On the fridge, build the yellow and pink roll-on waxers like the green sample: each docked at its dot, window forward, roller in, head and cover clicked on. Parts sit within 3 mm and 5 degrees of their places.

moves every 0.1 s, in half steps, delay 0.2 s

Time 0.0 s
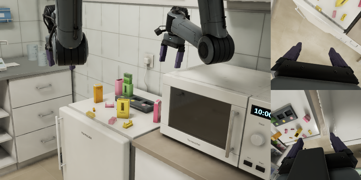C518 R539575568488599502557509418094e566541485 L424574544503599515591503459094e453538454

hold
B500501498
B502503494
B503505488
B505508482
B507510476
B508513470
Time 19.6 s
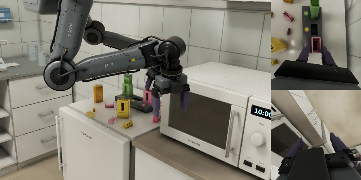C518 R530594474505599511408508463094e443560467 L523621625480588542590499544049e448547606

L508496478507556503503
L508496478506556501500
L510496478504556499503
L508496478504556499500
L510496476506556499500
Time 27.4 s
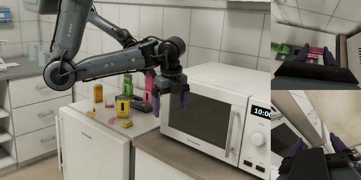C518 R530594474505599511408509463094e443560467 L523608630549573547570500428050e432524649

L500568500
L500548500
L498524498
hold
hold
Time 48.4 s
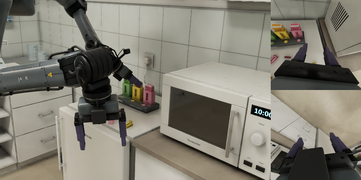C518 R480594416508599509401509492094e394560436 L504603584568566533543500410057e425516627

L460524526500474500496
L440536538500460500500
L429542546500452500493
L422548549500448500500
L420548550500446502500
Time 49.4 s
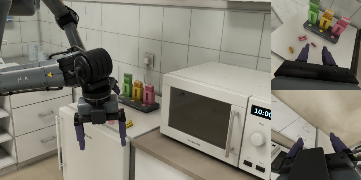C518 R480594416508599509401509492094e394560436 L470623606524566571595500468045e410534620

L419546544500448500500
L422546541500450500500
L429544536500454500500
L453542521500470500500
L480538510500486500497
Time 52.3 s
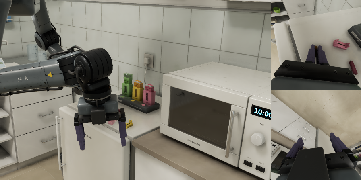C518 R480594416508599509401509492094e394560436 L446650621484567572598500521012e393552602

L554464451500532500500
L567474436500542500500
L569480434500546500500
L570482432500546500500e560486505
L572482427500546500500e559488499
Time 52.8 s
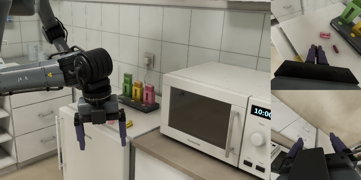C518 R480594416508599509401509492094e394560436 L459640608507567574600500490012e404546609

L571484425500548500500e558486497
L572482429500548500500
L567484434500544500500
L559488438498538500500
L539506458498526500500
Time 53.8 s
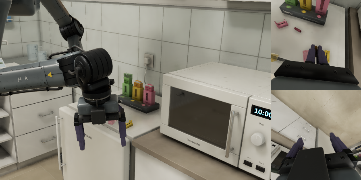C518 R480594416508599509401509492094e394560436 L484639582546567558578500438012e423543605

hold
hold
hold
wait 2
L514504489
L528506478500502500500
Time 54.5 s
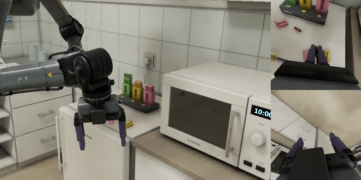C518 R480594416508599509401509492094e394560436 L484639582546567558578500438012e423543604

L535508471
L536506473498502500500
L533506471
L532508474500502500500
L519516484
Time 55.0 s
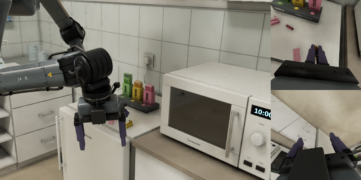C518 R480594416508599509401509492094e394560436 L493641575547568557577500437012e425546597

L505522495500502500500
L498520500
L500516500
L500514500
L500512500
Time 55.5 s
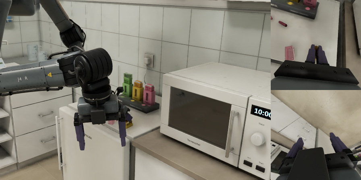C518 R480594416508599509401509492094e394560436 L495646573547567557577500436012e426549592

L500508500
hold
hold
hold
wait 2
L500500502
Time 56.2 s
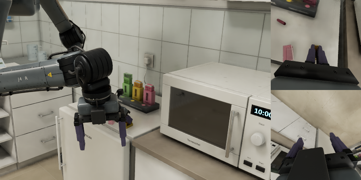C518 R480594416508599509401509492094e394560436 L495647573547567557577500436012e426550590

hold
hold
hold
L500500500500500500510
L500500500500500500507
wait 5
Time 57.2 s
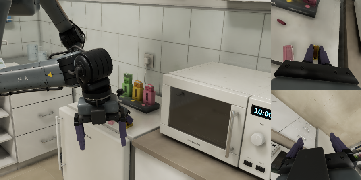C518 R480594416508599509401509492094e394560436 L495647573547567557577500436019e426550590

hold
L495478495
L489458498498494500504
L484462525496478503500
L481476552494460503507
L478488565493452503500
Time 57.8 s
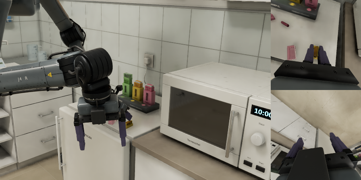C518 R480594416508599509401509492094e394560436 L493641575542569559581500442019e425548595

L477496570491450504510
L477498572491448504500
L479498571491448504504
L481498569490448502500
L481498569490450500503
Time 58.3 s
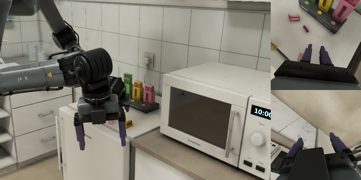C518 R480594416508599509401509492094e394560436 L488639594509575565599500486033e415552594

L480496567489450498500
L480496567491450498503
L483498560491452498500
L484500554493458497500
L488512535496472499500
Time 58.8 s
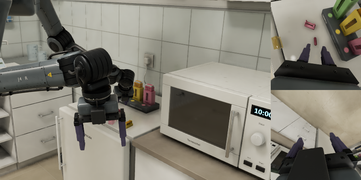C518 R480594416508599509401509492094e394560436 L482639612480581555594500534039e413555590

L495526517498486498500
L501524504500494498500
L500512502
L500504502
hold
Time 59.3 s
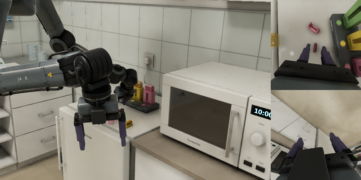C518 R480594416508599509401509492094e394560436 L481643617474583549588500547039e416555586

hold
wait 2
L496520509500500500489
L493538516500500500481
L494540509
L498532500
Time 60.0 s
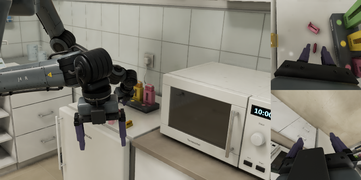C518 R480594416508599509401509492094e394560436 L480646619474583549588500547039e418555585

L500518498e517500484
hold
hold
L498500502500500500480
hold
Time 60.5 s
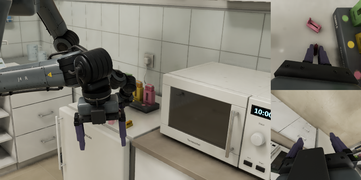C518 R480594416508599509401509492094e394560436 L480652619474583549588500547020e422555582

hold
hold
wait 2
L500474502500502500500
L500450502500508500500
L493458507500528500500
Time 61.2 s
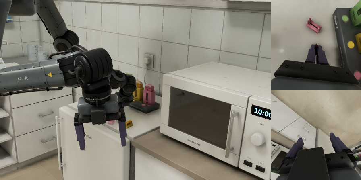C518 R480594416508599509401509492094e394560436 L480650619474583549589500546012e419555583

L490476510500548502500
L487486509500556502500
L491490508500558500500
L491492508498558500500
L489492508498558500500
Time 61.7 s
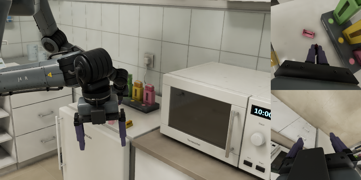C518 R480594416508599510401509492094e394560436 L478642622496583556600500506012e401554596

L491490508500558500500
L491490506500558498500e443470545
L491490506498558498500
L489490504500558500500
L491490506500556500500
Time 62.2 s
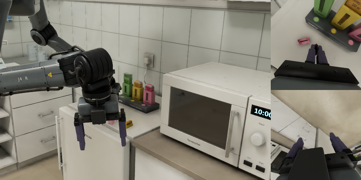C518 R480594416508599510401508492094e394560436 L475640623526583549588500452012e385546610

L491492504498556500500
L488492502498558500500
L486490503500558500500
L486490501500558500500
L488490500498556498500
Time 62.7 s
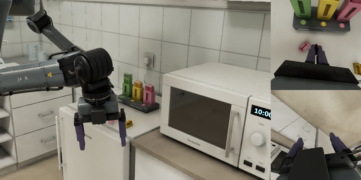C518 R480594416508599510401509492094e394560436 L472637624548583528550501413012e378532623

L488490500498552498500
L488494502500546500500
L490510502500534500500
L494524499500518500500
L497522496500508500500
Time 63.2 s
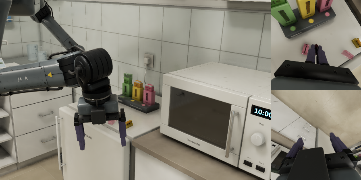C518 R480594416508599510401509492094e394560436 L469636625556583504507500400012e378523630

L502512500
L500506502
hold
hold
L500500502
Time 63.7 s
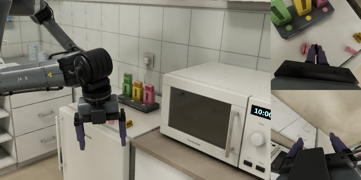C518 R480594416508599509401509492094e394560436 L468640624556583502503500400012e379525628

hold
hold
hold
L497506519
L495510540
L495510548500498500500
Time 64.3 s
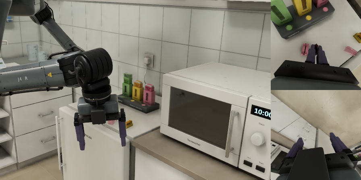C518 R480594416508599509401509492094e394560436 L468640625556583502503500400012e379525628

L496512545
L497518527
L500522508
L500520498
L500516498
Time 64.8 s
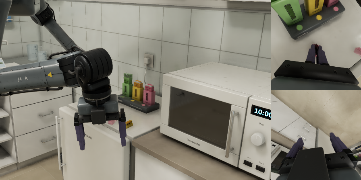C518 R480594416508599509401509492094e394560436 L468644635556583502504500400012e381528627

L498514500
L500514500
hold
hold
L500500500
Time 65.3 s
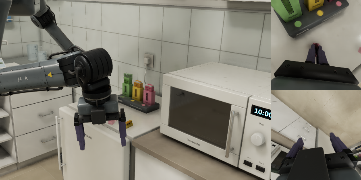C518 R480594416508599509401509492094e394560436 L468648635556583503504500400012e383530625

hold
hold
hold
L500500500500500500510
L500500500500500500507
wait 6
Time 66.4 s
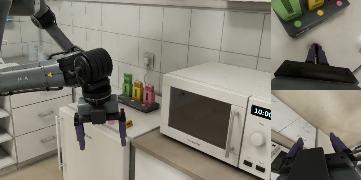C518 R480594416508599509401509492094e394560436 L468648635556583503504500400018e383531625

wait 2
L493476495500502500500
L493454485500506500511
L510458457500516498500
L531476419499526494521
L546488400499532492500
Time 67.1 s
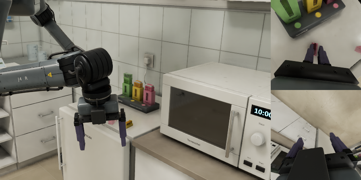C518 R480594417508599510401508492094e394560436 L467642632556583501501501400019e380525629

L548492399499534494519
L549492403499534494500
L548494401497534494510
L546494398497534494500
L546492400497534494510e535530479
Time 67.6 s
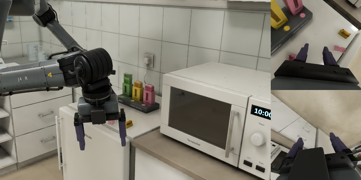C518 R480594416508599509401509492094e394560436 L479639605558579482470500404057e387530626

L546492402497534494500
L544494402497532494506
L539500415497528494500
L528508436497522496500
L514518465498514498500
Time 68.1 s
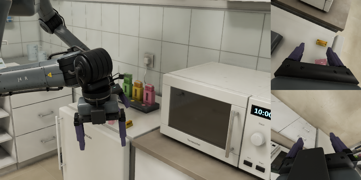C518 R480594416508599509401509492094e394560436 L491637577554575462442500419077e398538619

L506524487
L500518498
hold
hold
hold
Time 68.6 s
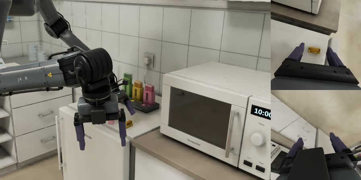C518 R480594416508599509401509492094e394560436 L493641571551574457435500424077e402541616

hold
L506514497500500500496
L511528494500498500486
L511536492
L506538497500500500482
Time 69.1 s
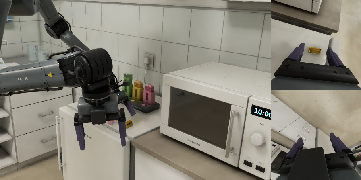C518 R480594416508599509401509492094e394560436 L495644570551574457436500423077e404542614

L500532500
L500522500
L500510500
hold
L500500502
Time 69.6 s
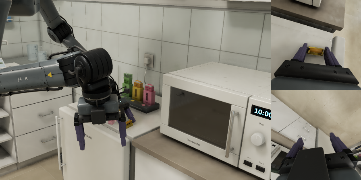C518 R480594416508599509401509492094e394560436 L495651569551574457436500423059e407545609

L500500502500500500481
L500500500
hold
hold
hold
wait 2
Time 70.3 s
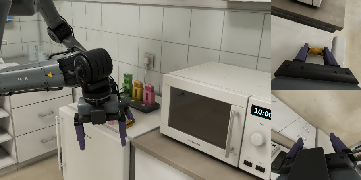C518 R480594416508599509401509492094e394560436 L495652570551574457436500423051e407545609

hold
L500476502500498500500
L502452510500494500500
L508444543500478500500
L516446572500460500500
L519448590500450500500
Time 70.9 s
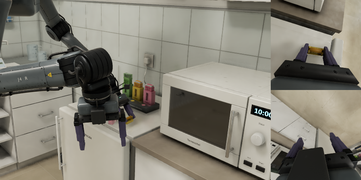C518 R480594416508599510401509492094e394560436 L496643574554574461442500419050e403542614

L521452598500448500500
L519454600500446500500
L517454601500446500500e471490510
L517456599502446500500
L517456599502446500500
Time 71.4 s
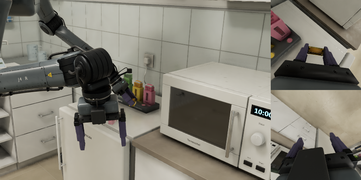C518 R480594416508599510401509492094e394560436 L502630600566575492488499401050e393537620

L515454599500446500500
L515452601500446500500
L515454599502446500500
L512454597502446500500
L509458590500450500500
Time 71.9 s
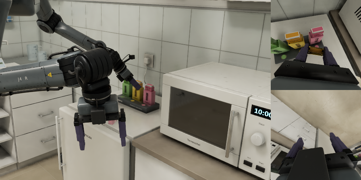C518 R480594416508599510401509492094e394560436 L507617628562574526539500408050e392535622

L509464582500456500500
L509488555502468500500
L503512528502482500500
L500520510
L498512502
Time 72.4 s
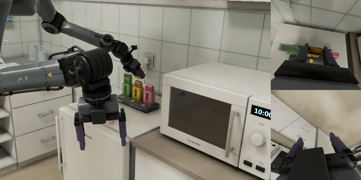C518 R480594416508599509401509492094e394560436 L509611646549574546568500427050e398537620

L500504500500500500500
L500502500
hold
hold
hold
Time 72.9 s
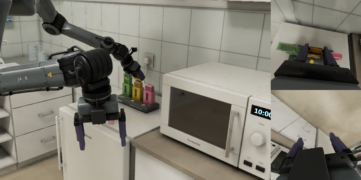C518 R480594416508599509401509492094e394560436 L509613646549574546569500427050e399537620

L498504498
L498508498
L498512498
L498514498
L498516498
L497520496
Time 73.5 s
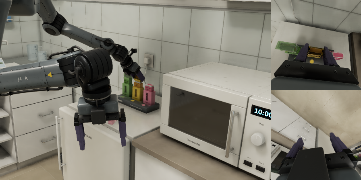C518 R480594416508599509401509492094e394560436 L508615646549574546569500427050e399538619

L495524495
L493530493
hold
hold
hold
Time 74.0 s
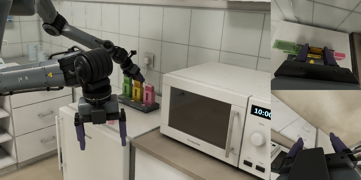C518 R480594417508599510401509492094e394560436 L508617646549573547569500428050e399538618

L497510496
L498502498498500502510
L500500500498500502508
hold
hold
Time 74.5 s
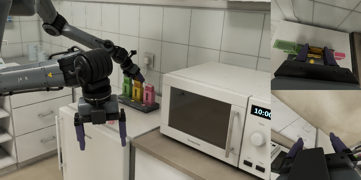C518 R480594416508599509401509492094e394560436 L508617646549574546569500428050e399538619

hold
hold
hold
hold
hold
hold
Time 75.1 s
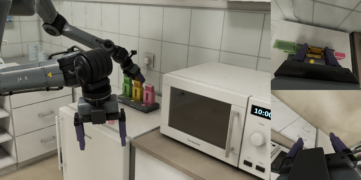C518 R480594416508599509401509492094e394560436 L508617646548574546569500428058e399538619

L485484487e478498502
L468468469500500500503e455492511
L442478454502500500500
L426496443504500497505
L419518438505500495500
L417534438507500495503
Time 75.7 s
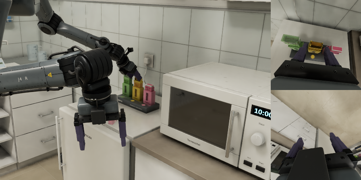C518 R480594416508599510401509492094e394560436 L499612639549574547569500428063e388535622

L417540440507502495500
L417540440505502493504e469506488
L417542440505500493500
L417542440507500495503
L418540442507500495500
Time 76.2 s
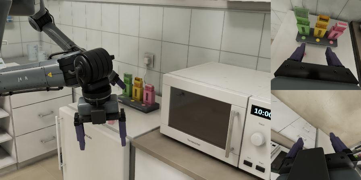C518 R480594416508599510401509492094e394560436 L476621622553568550568500427070e378535621

L418540442507500495503
L417542440507500495500
L422540442505500495500
L436536451505500495500
L451536465
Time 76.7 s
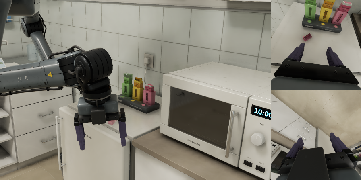C518 R480594416508599509401509492094e394560436 L453633606557563553568500427076e371543610

L472536479502500498500
L491530494502500498503
L500518500
hold
hold
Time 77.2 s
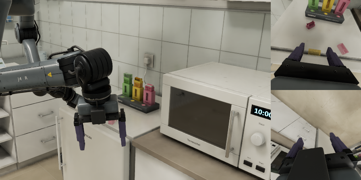C518 R480594416508599509401509492094e394560436 L444642600559560554568500427076e369548602

L500500500500498502503
hold
L500500500500500500500
hold
hold
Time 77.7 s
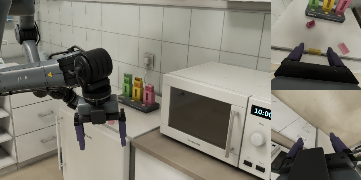C518 R480594416508599509401509492094e394560436 L444642599558560555568501427079e369548602

hold
hold
L505522505498500500488
L508542511498498500480
L507542507
L502534502
